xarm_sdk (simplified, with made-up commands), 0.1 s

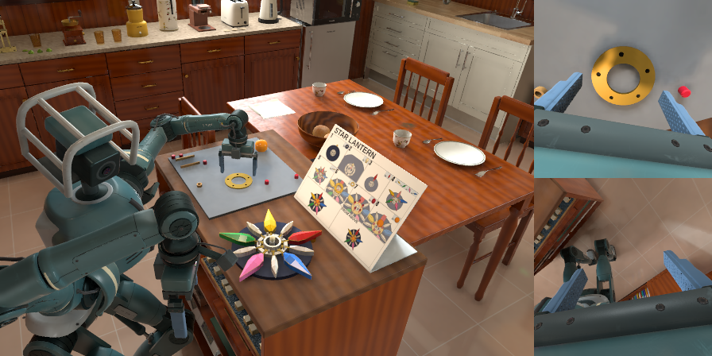R 330 -349 280, 0 0 -100, 0 -100 0, 110. L 367 462 57, 0 1 -100, 99 -12 0, 110. Base. Camera 470 -877 911, 0 83 -55, 100 1 2
right.set_servo_cartesian([330.1, -349.1, 279.7, 180.0, 0.0, 0.0])
right.set_gripper_position(850)
left.set_servo_cartesian([367.0, 461.5, 57.4, -179.9, -0.4, 82.8])
left.set_gripper_position(850)
base.move(0.0, 0.0, 0.0)

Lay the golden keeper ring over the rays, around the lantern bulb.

left.set_servo_cartesian([367.3, 460.6, 46.7, -179.9, -0.3, 82.8])
